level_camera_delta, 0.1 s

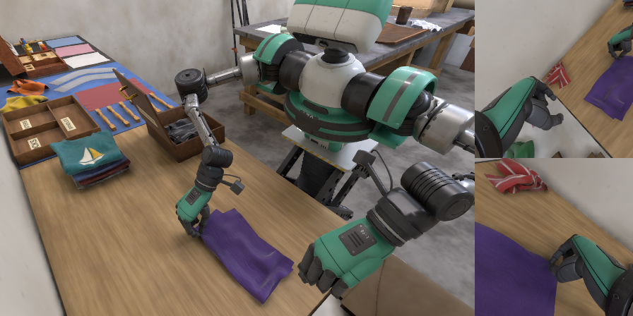R -105 621 443, 8 100 -3, -77 4 -64, 0, tips 16 42 122, 17 54 123, 7 45 63, -10 43 56, -22 42 51. L 141 438 230, -8 100 4, 93 6 36, 20, tips 15 -23 125, 15 -71 126, 6 -44 74, -10 -40 66, -21 -39 60. Base. Camera 641, 0 63 78, 100 0 0

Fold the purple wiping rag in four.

R495496498507500491500t506537477i508464477m500500500r500500500l500500500 L500500500t500500500i500500500m500500500r500500499l500500500 B500500500
